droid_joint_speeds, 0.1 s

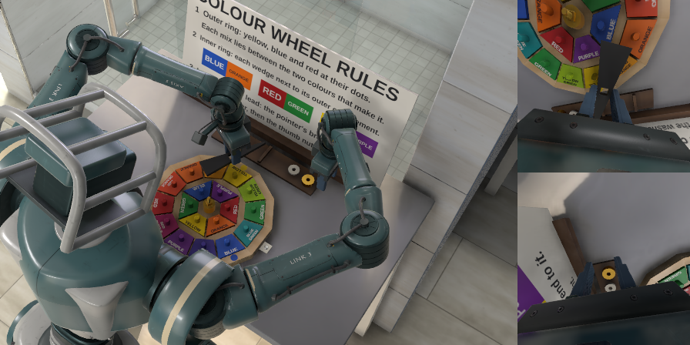R joints 98 36 -106 79 -82 80 -48, 544 -212 65, 0 0 -100, -100 1 0, 38. L joints 102 14 -106 90 -77 74 44, 461 0 85, 2 -6 -100, 48 88 -5, 25. Torso joints 357. Base. Camera -296 -528 1401, 47 28 -83, 56 -83 4

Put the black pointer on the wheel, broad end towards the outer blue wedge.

[0.00, 0.00, 0.00, -0.01, 0.00, 0.00, -0.01, 0.66, 0.19, 0.07, -0.05, 0.49, -0.06, -0.15, 1.67, 0.87, 0.000, 0.000, 0.000, 0.00]
